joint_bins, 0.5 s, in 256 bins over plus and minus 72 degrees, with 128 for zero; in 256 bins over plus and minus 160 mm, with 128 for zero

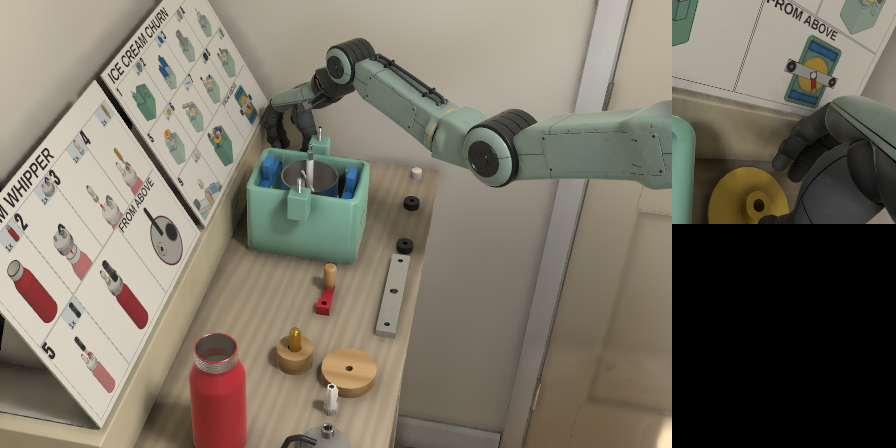R joints 25 54 43 2 -60 -3, 834 -319 80, 1 0 -100, 93 -37 1, 45, tips 19 24 149, 31 88 150, 8 89 150, -13 48 80. Torso joints 656. Camera 185 1074 1068, 29 -74 -60, -92 -40 4

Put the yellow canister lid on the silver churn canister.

128 128 128 128 128 128 101 128 128 128 128 128 128 128 128 128 128 128 128 126
